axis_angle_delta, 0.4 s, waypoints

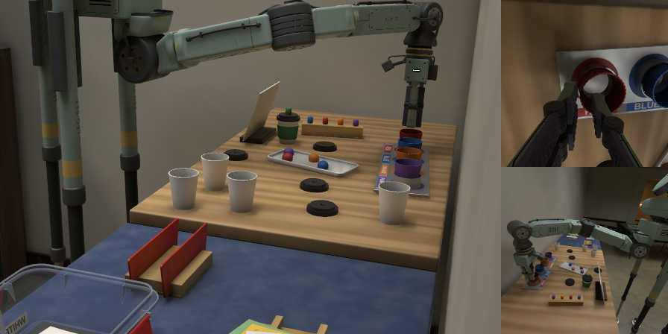R 832 210 79, 0 -12 -99, 0 -99 12, 15. Base. Camera 917 -1405 445, -28 91 -30, 95 30 3

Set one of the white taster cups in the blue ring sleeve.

position: -9.4 -11.1 2.9; rotation: 0.19 0.79 -0.58 0.1
base: 0.0 0.0 0.0
